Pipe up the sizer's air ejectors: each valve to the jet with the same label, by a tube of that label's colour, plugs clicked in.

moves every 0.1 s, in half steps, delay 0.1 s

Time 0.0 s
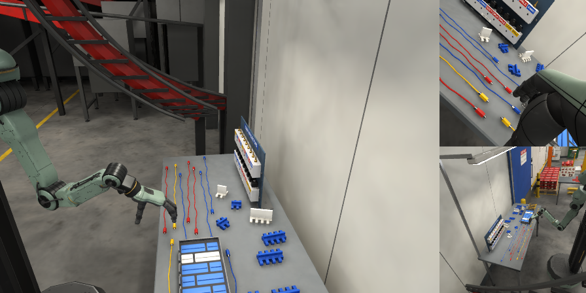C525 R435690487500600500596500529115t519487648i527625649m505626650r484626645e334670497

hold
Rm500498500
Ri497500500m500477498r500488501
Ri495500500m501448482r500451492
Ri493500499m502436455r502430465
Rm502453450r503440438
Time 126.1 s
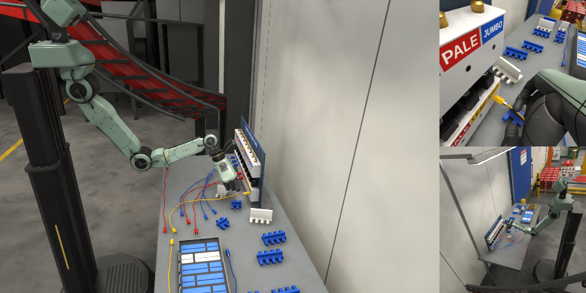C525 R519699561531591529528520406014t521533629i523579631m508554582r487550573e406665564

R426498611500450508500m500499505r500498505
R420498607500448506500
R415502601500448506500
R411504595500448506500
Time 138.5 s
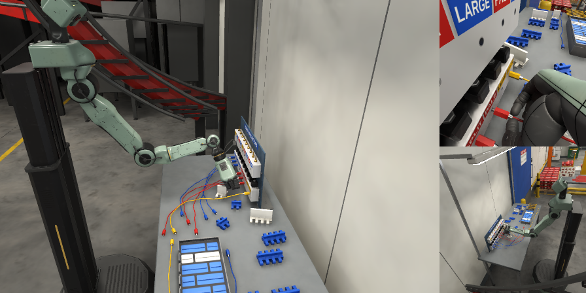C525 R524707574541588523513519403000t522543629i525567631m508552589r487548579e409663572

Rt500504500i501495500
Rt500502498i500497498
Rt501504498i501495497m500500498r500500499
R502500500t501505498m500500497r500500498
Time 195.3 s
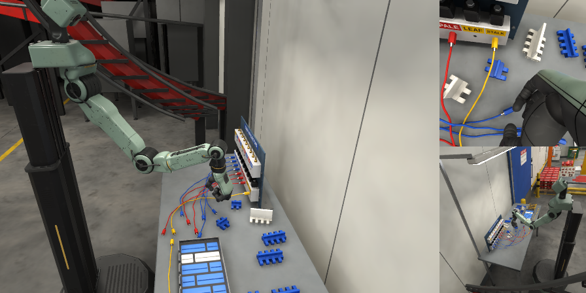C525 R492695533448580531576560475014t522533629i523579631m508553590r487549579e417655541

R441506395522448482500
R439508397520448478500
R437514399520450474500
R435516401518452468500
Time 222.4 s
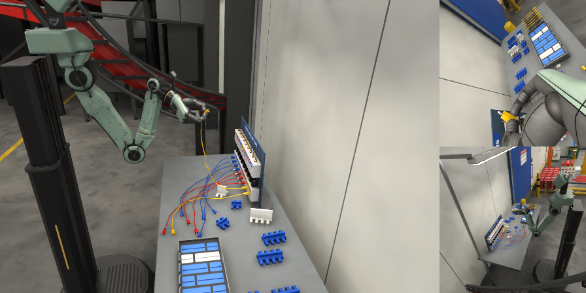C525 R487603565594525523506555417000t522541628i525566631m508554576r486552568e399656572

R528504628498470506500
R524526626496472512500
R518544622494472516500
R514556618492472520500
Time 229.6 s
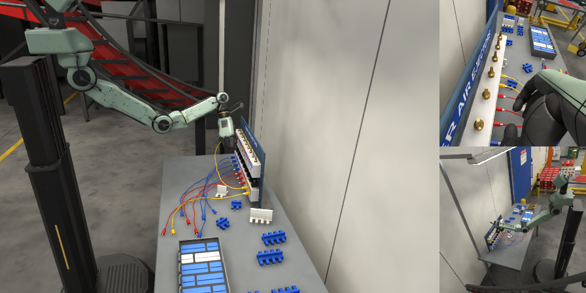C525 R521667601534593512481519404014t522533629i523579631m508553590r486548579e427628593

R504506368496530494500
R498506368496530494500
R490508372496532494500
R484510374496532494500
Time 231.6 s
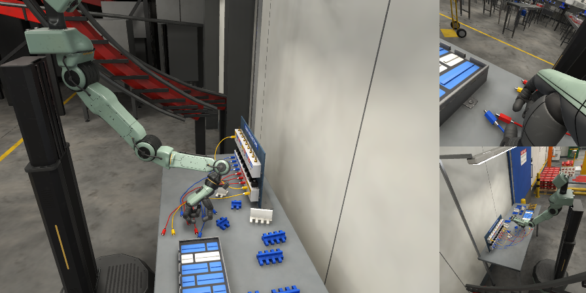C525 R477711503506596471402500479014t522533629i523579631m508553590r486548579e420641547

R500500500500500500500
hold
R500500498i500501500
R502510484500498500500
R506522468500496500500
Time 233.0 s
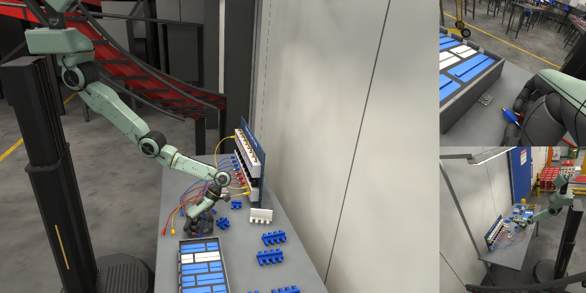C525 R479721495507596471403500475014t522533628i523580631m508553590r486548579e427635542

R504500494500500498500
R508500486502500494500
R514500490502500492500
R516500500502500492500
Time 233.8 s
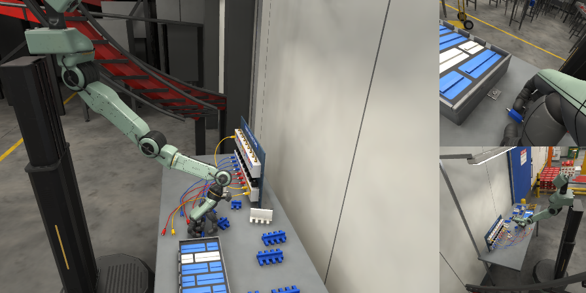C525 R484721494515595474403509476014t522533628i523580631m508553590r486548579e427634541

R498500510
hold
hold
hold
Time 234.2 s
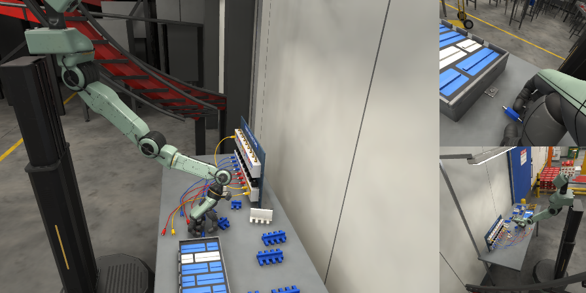C525 R484721496515595474403509476014t522533628i523580631m508553590r486548579e426635542

hold
Rt500503500i500497500
Rt500505500i500495500
Ri500495500
Ri501495500
Ri501495500
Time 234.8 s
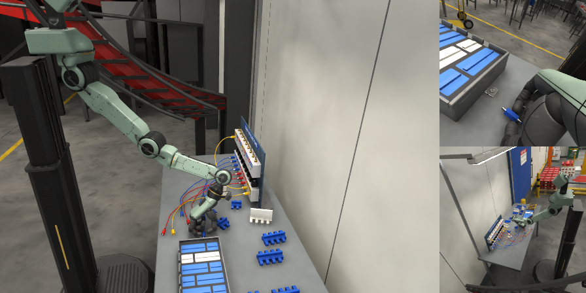C525 R484721496515595474403509476007t522538628i524575631m508553590r486548579e426635542

Ri501495500
Rt500502500i500495500
Rt500503500i500495500
Rt500504500i500495500
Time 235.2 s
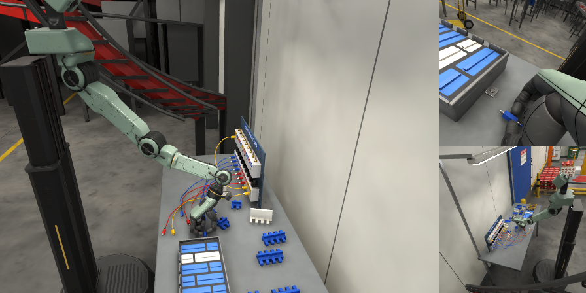C525 R484721496515595474403509476002t522539629i524569631m508553590r486548579e426635542

Rt500499500i500499499
Rt501503498i501496497m500500499r500501499
Rm500500497r500501498
Rt501504499i501496499m500499496r500501497
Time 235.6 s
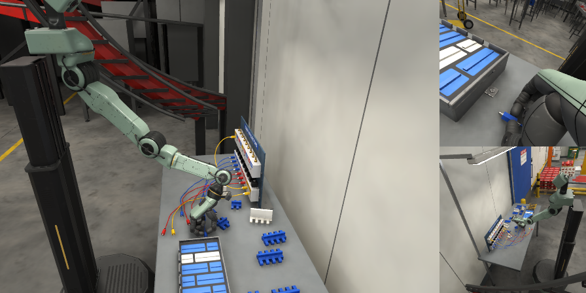C525 R484721496515595474403509476001t522540628i525567630m508553589r486549579e426635542

Rt501504499m500500496r500500496
Rt501505498i501495498m500500496
Rt501506498m500500496r500500497
Rm500500496r500501497
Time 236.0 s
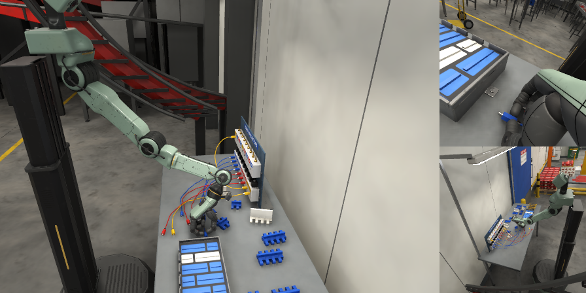C525 R484721496515595474403509476000t522540628i525567631m508553584r486549575e426635542

Rm500500496r500501497
R502490500
R504468500500498500500m500500496r500501497
R508454504500494496500
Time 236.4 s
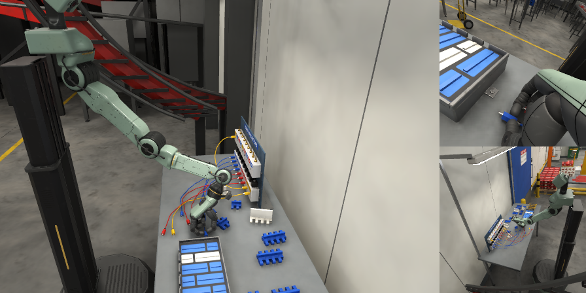C525 R485719496515595474403509475000t522541629i525567631m508553579r486550571e426635542

R518454516504484492500t501506497i501494497m500501497r500501497
R524458524506476490500t501507497i501493497r500501498
R528460528506472486500t501509496i501492496
R526460534504466484500t501510495i501491495
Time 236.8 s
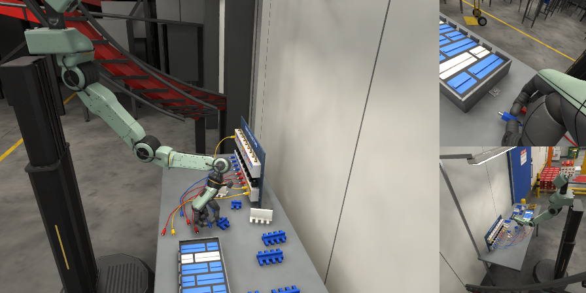C525 R490708500527594481410517461000t522541629i525566631m508554576r486551568e417644546

R523456540504462484500t502511495i502490495
R521450544502460484500t502512494i502489494
R517442548500456484500
R515438552500454486500
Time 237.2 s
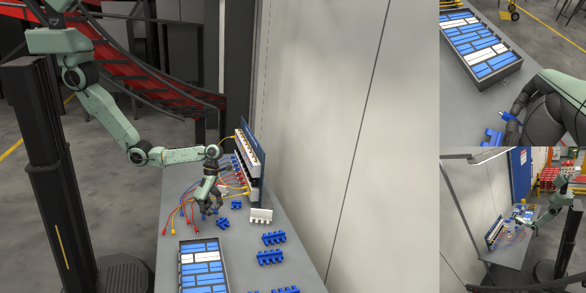C525 R495698509540591491426527439000t522541629i525566631m508554576r486552568e410650550

R517432558498450488500
R523426568496442490500
R535428576494438496500
R547436581492436504500
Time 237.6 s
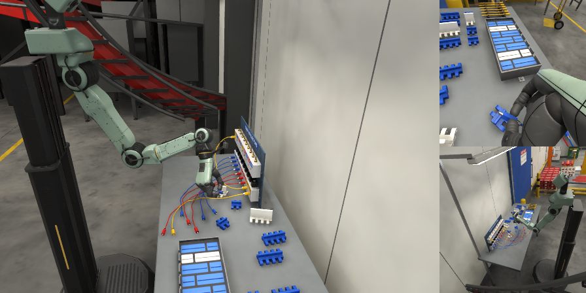C525 R501681526547588510464530412000t522541629i525566631m508554576r486552568e402655556

R559446583490436510500
R567454585490438514500
R569466575490448514500
R567482561492462510500
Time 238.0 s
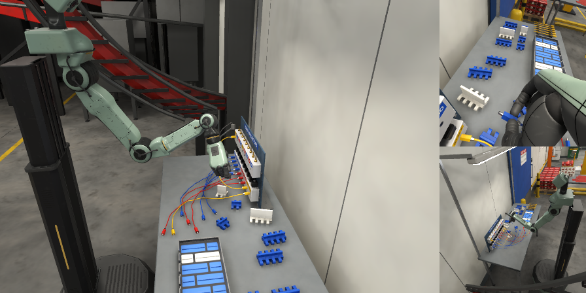C525 R513671542533592521501522402000t522541629i525566631m508554576r486552568e410650559

R557500541496476504500
R548514519
R530516504
R512508498
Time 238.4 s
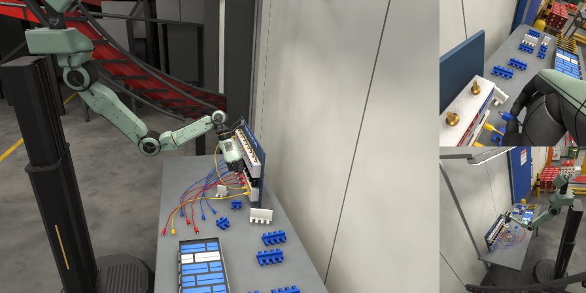C525 R525672550526594522515519403000t522541629i525566631m508554576r486552568e420642563

R502502498t501510496i502491495
Rt501506497i501494496r500500499
Rt501505498i501495497
R500500500500500500500
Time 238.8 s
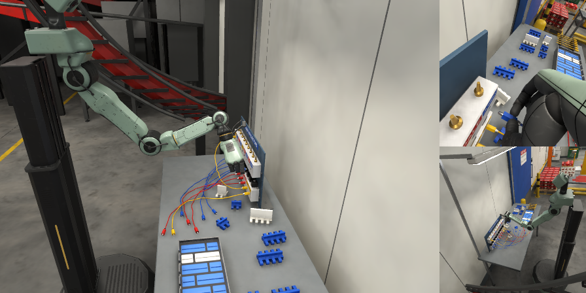C525 R525672550527594522514519403000t522541629i525566631m508554576r486552567e420642563

hold
hold
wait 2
R510500500500496502500
R520500500498494502500
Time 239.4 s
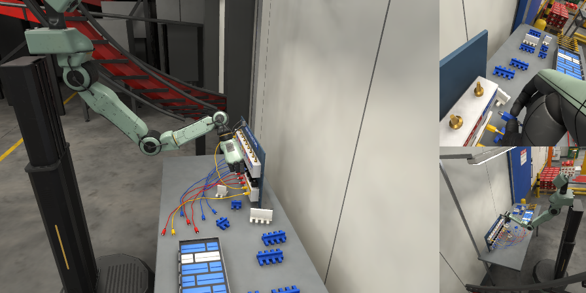C525 R525672550526594522515519403000t522541629i525566631m508554576r486552567e420642563

R522498500498496502500
R516500502
R514500502
R510498502
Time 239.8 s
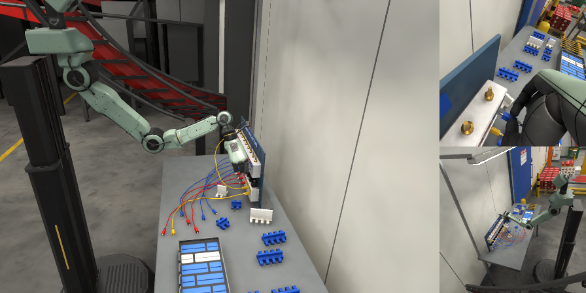C525 R530672550524594522517518403000t522541629i525566631m508554576r486552567e424639563

R506498500
Rt501507497i501494497r500500501
Rt501508496i501493496
Rt502509496i502492495
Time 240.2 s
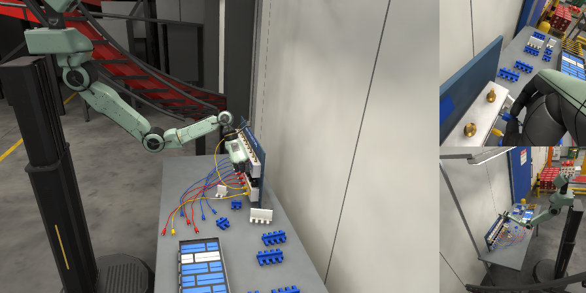C525 R530672550525594522517518403000t521541629i525567631m508554576r486552567e425638563

Rt502512494i502488493
R504498502500504504500t504519489i504482488m500500501r500500501
R506498504500508508500t504525486i505477484
R510498504500506506500t504525485
R514498504t505525485i506476483r500500499
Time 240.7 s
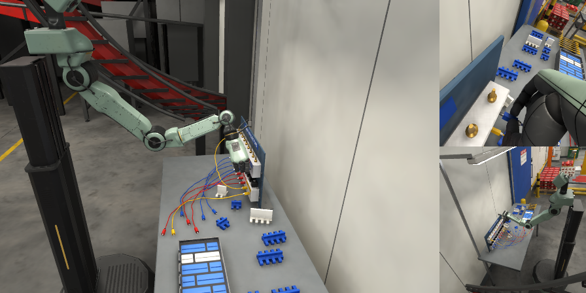C525 R530672550522595522514519403000t521542628i525567631m508554576r486552568e427637563

R518498506m500500499
R522498506500500500500
R526500506
R530500506
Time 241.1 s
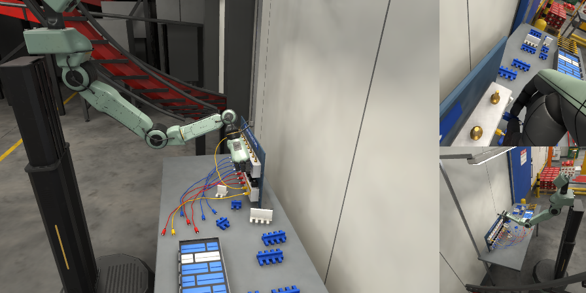C525 R531672551521595521512519403000t520542628i524567632m508554576r486552567e429634564

hold
hold
hold
hold
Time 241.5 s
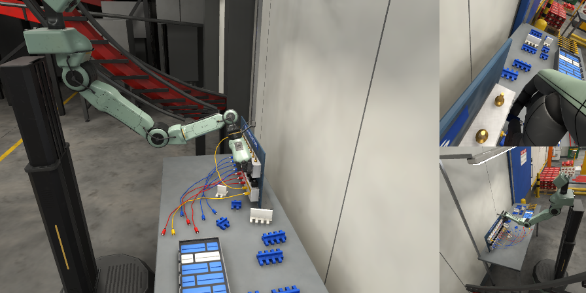C525 R533672551521595521512519403000t519543628i524567632m508554576r486552567e430633564

R512498504t505518490i504480487
R506498502t502507497i502493496
R502498500t500499500i499500500
R498498500i499501500
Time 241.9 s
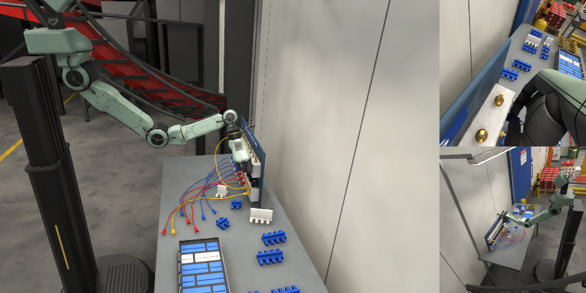C525 R533672551522595521512519403000t519543628i525567632m508554576r486552567e430634564

R488498500t500499500
R474494498t500498500i500501500
R464480495t500496500i500503500
R458466493t501493500i499508498m500499504r500499503
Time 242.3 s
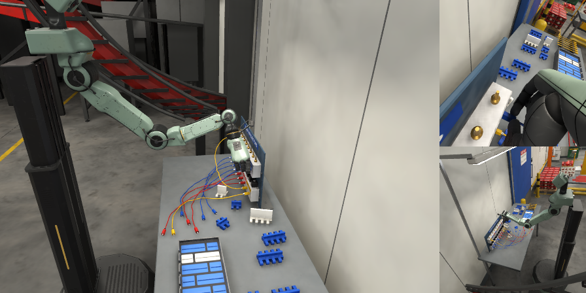C525 R529671551522595521513519403002t519541628i524570633m508554576r486552567e426637563

R442474491t502491501i499510498m500498508r500499506
R430490489m500498509r500499506
R438502489t502498500m500500507r500499507
R454504493m499501506r500499506
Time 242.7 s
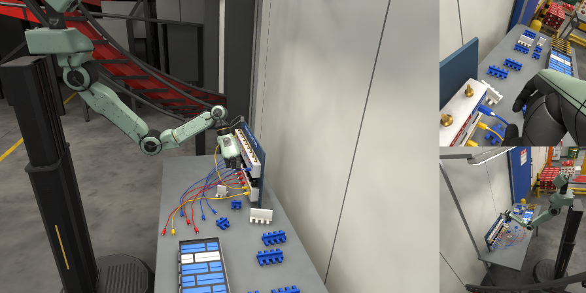C525 R518666549522595521513519403013t521533629i523579631m508552583r486550573e420643562

R474504498r500498505
Rr500499503
R500502500i500499500m500500501
hold
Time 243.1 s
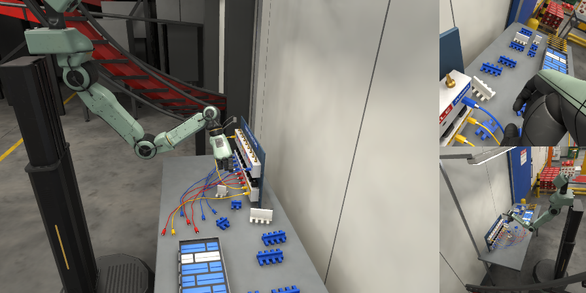C525 R512667548522595521513519403014t522533628i523580631m508552589r486548579e415647562

hold
R500490500e502488500
R500474500e500472500
R500458500e502458500
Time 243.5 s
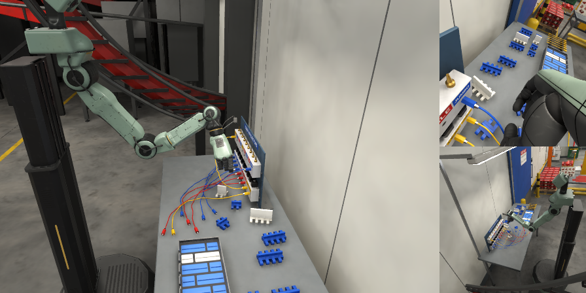C525 R512666548521595521513519403013t522533628i523579631m508552589r486548580e415646562

R498452500e502456500
R498452500e502456500
R500462500e500458500
R502476500e498468500
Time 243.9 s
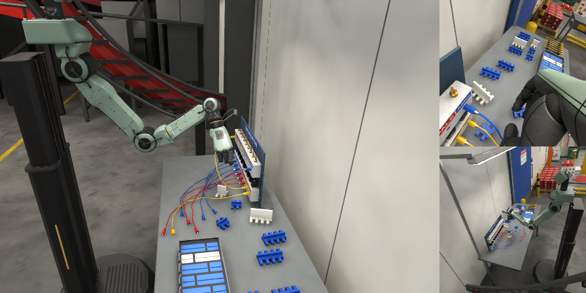C525 R512655548521595521513519403013t522533628i523579631m508552589r486548580e415634562

hold
hold
hold
hold
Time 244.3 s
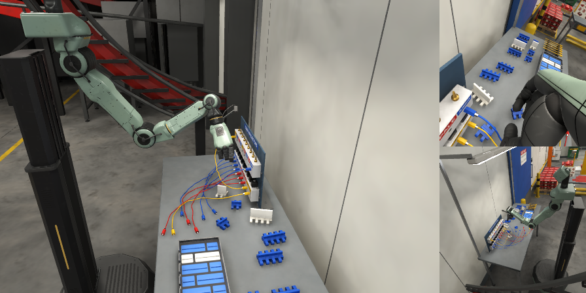C525 R512653548521595521513519403013t522533628i523579631m508552589r486548580e415633562

hold
R490510490500510502500
R478524476502520502500t501503500i501496499m500500499r500500499
R463542459502532502500t500501500i500498500m500500501r500500501
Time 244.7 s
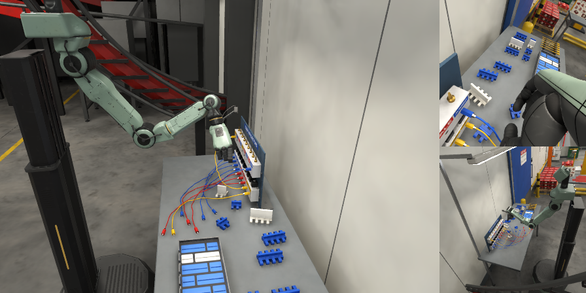C525 R510655546522595520507519402013t522533628i523579631m508552589r486548580e415633562

R451554447502542502500t500502499i500498499m500501500r501500500
R439562437500550502500t500500501i500501500m500500501r500500501
R429568435500554504500
R425572439498554504500t500500501
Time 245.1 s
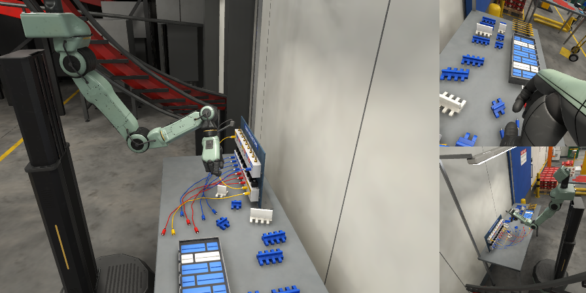C525 R499667534526596514475520405011t522535629i524577630m508552589r487548580e408637559

R425572445494552504500
R423574451492548506500
R423574455492546506500
R421572459492544506500
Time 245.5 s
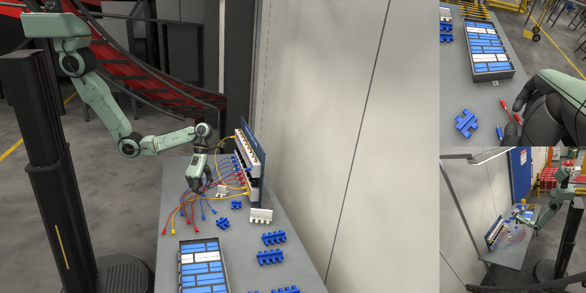C525 R480686520526597498437515424011t522535629i524578630m508552590r486548580e397643555

R418572465490542506500
R416572469488540506500
R414570471488536506500
R416562475488534506500
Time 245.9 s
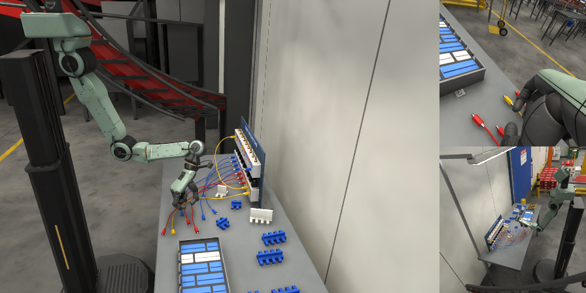C525 R463700513520597485418508443011t522535629i524578630m508552590r486548580e391646555

R422554479488532506500
R440540485490524506500
R460526491494514504500
R480512496498508502500
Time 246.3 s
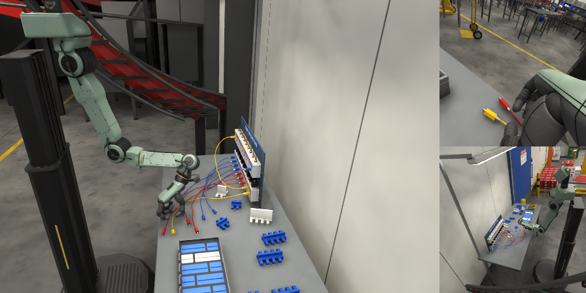C525 R448710509512596474408501461011t522535629i524578630m508552590r486548580e384648554

hold
hold
hold
R506510482500494500500t500499500i499501501
R513522464500488500500
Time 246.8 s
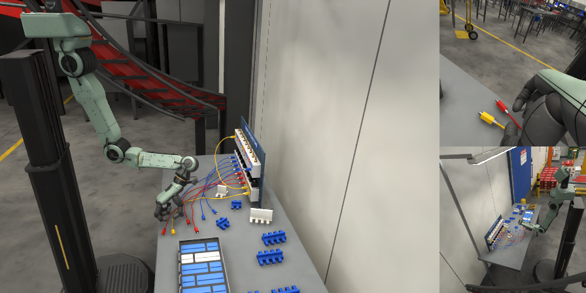C525 R446712508511596473407500463011t522535629i524578630m508552590r486548580e383648554

R515530460500486500500i500501500
R512530464498488500500t500499500
R508528478
R502522490
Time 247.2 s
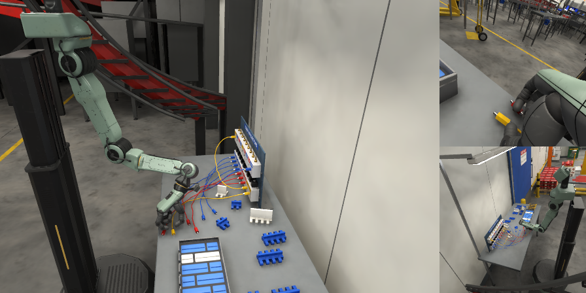C525 R449718500513596474411500455012t522534629i523579630m508552590r486548580e386647552

R500512498
hold
Ri499501501
hold
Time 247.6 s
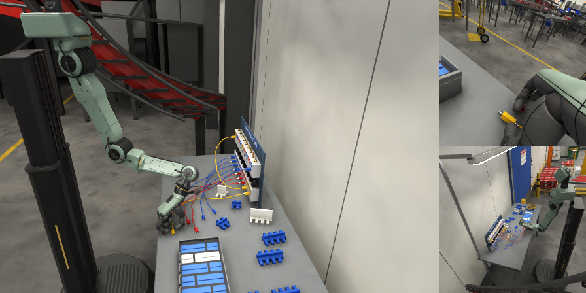C525 R449720499513595473411499455012t522534629i524578630m508552590r486548580e386647552

Rt500501500i499500501
R500502500504502498500t500502499i500499500r500500499
R502496502504508498500t501505498i501496499m500500497r500500497
R506496502504520500500t501509497i501493498m500500496r500500496
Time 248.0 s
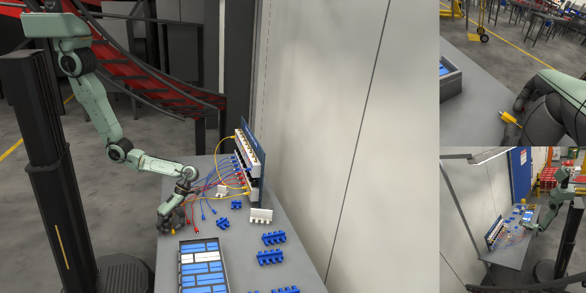C525 R449719499512596474410499456011t522535629i523578630m508552590r486549580e387647551

R508498502504528500500t501508497i501493497r500500496
R506504502504524500500t499496502i499503502m500500503r500500502
R502510502504514500500m500500503
Rt499493502
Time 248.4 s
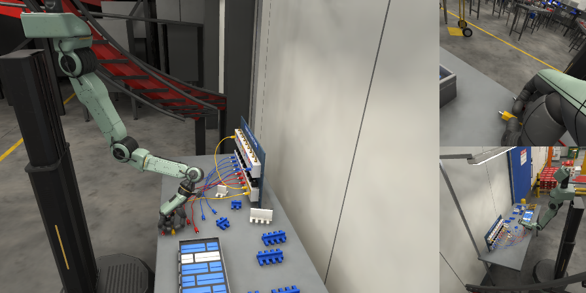C525 R450720500508596474404500471001t523542626i524573628m508552587r486548576e393644549

R498504500m500501501
R500500500500500500500
hold
hold
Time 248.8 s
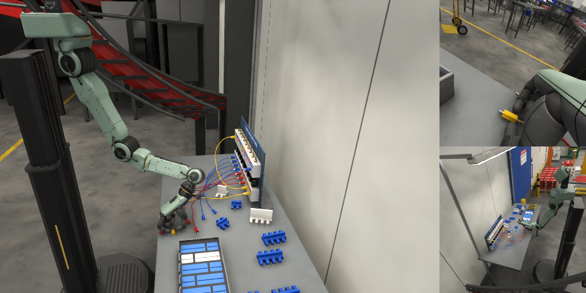C525 R450720500507597475404500473011t522535628i523578631m508553590r486549579e395644548

Rt500501500i500498499
Rt500505500i501494499
Ri501495500
Ri500495500
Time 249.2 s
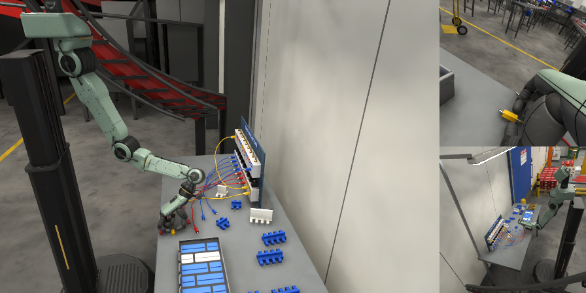C525 R450720500507597475404500473009t522536628i524576630m508553590r486549579e395644548

Ri500495500
Ri500495500
Rt500501500i501495500
Rt500503500i500495500
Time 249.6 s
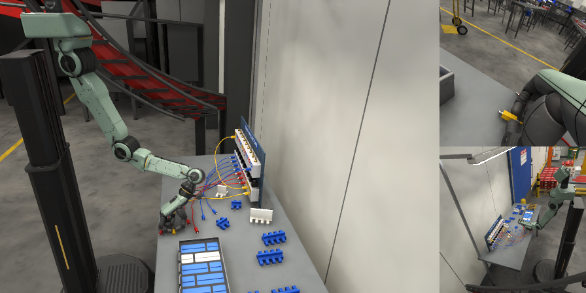C525 R450720500507597475404500473002t522540628i524569631m508553590r486549579e395644549

Rt500504500i501495500
Rt500502499i500498498
Rt501506497i501494496m500500497r500500497
Rt502510495i502491494m500499496
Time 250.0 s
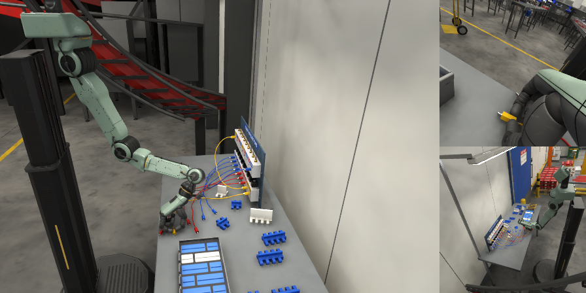C525 R450720500507597475404500473000t522541629i524567631m508553590r486549579e395644549

R500496500t501510495i502490494m500500496r500500496
R502478500t501512494i502489494m500500496r500500497
R506458504500498498500m500500496r500500497
R522442520500488492500m500500496r500500497
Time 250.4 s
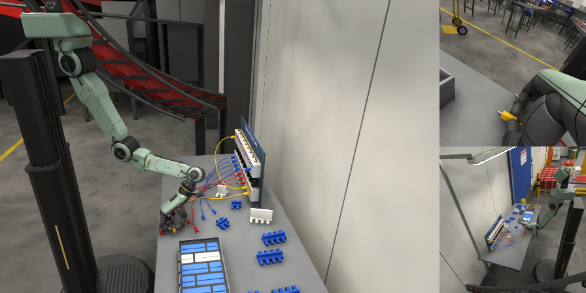C525 R451717500507597475404500473000t522541629i525567631m508553584r486549575e394644549

R539436543502476484500m500500496r500501497
R551432563502466478500
R555430577502460476500m500500496r500501497
R551426583500456474500
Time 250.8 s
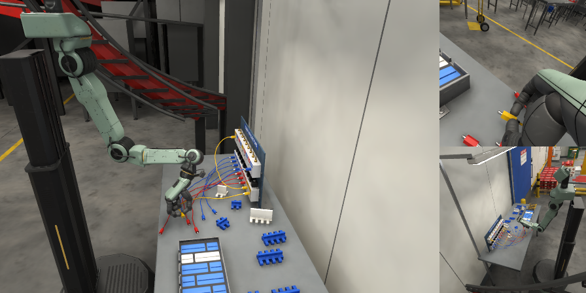C525 R460703511525595480412513454000t522541629i525567631m508553580r486550571e388647553

R545422587500456472500m500501497r500501497
R539420591502454474500
R537420595502454478500
R539426599500452482500r500501499
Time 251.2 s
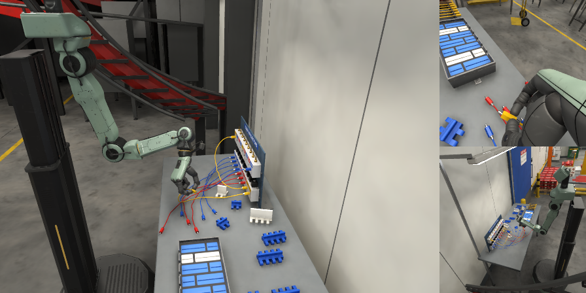C525 R471685530547588493436528428000t522541629i525567631m508554576r486551568e379650559

R545432603498452486500
R551444605498452492500
R555454609498452496500
R558462611496452498500
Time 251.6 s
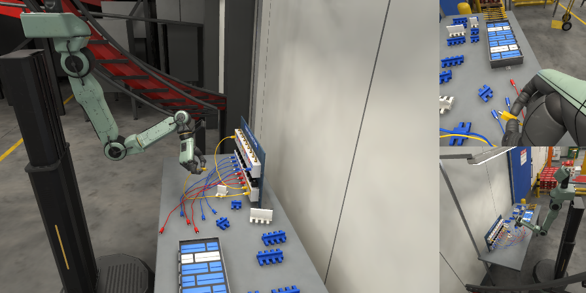C525 R483670557553584512472531409000t522541629i525567631m508554576r486552567e380649564

R558468613496454502500
R560476611494458506500
R565486609492460508500
R569500593492466514500
